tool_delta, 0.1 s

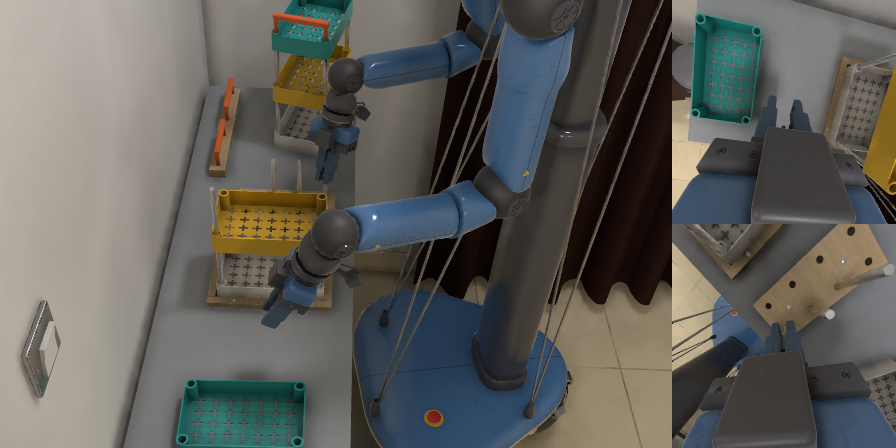R 10 1168 1344, -18 94 -29, -85 0 52, 9. L -77 1111 916, -46 89 0, 1 0 100, 22. Base. Camera 1264, 2 70 72, 100 -3 0

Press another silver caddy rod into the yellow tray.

R509499477500500500491 L500500500 B500500500
